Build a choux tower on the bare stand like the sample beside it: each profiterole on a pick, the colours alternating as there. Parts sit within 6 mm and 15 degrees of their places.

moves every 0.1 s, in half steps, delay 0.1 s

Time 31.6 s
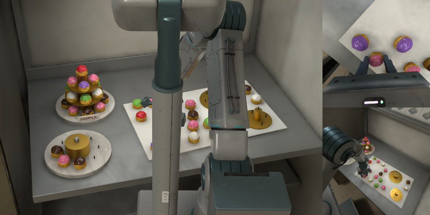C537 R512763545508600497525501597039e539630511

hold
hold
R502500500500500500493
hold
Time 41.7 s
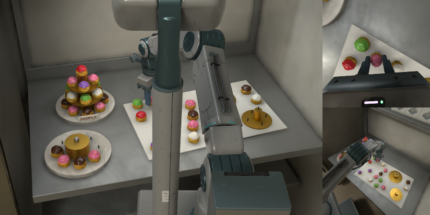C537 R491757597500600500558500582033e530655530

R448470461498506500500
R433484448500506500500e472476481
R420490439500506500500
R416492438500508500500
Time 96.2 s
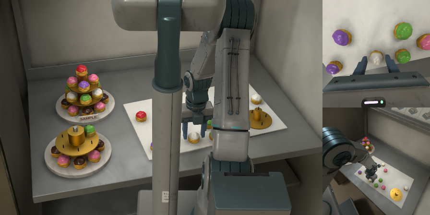C537 R530762552499600500598501518050e545628509

hold
hold
R500500500500500500493
hold
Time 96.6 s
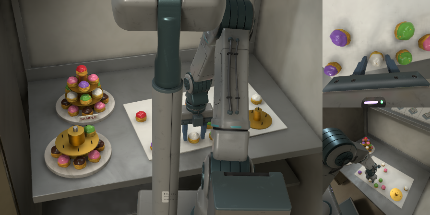C537 R530763552499600500598501518050e545628509

R500500500500500500493
hold
R500500500500500500493
hold
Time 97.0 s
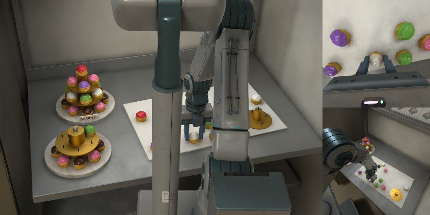C537 R530763552499600500598501518038e545628509

hold
R500500500500500500493
hold
hold
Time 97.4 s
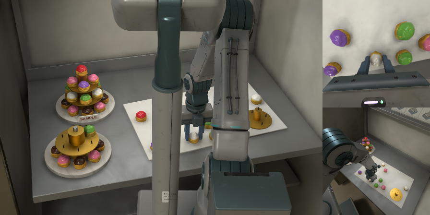C537 R530763552499600500598501518034e545628509

hold
R477488494500496500500
R450478487500492500500
R428468481500488500500
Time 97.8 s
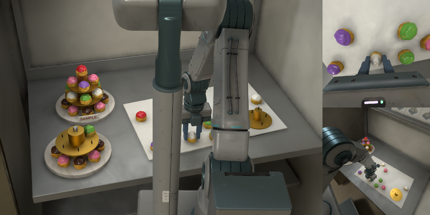C537 R523760550500600500598500522032e542627507

R414462478500486500500
R407460477500484500500
R405462475500482500500
R403466475498482500500
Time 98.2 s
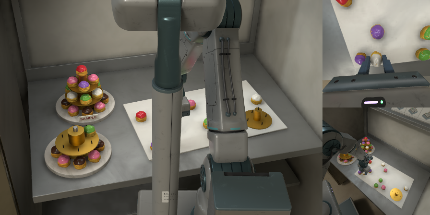C537 R505752546500600500595500533032e533622501

R403470475498482500500
R403472475500482500500
R403472475500480500500
R403472475500480500500
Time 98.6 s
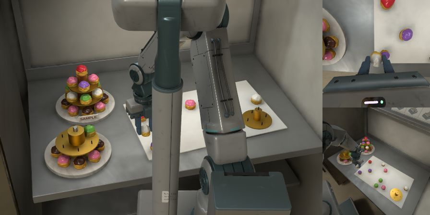C537 R484746540500600499589500546032e524621498

R403472475500482502500
R403472475500482502500
R403470475500482500500
R405472477500484500500
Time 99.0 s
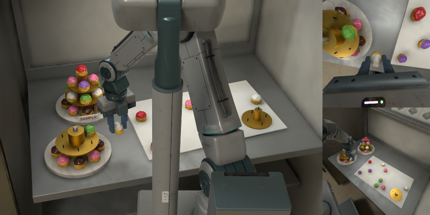C537 R463740535500600500582500558032e516623496

R412474478500486500500
R430480483500490500500
R450484487500492500500
R475492492
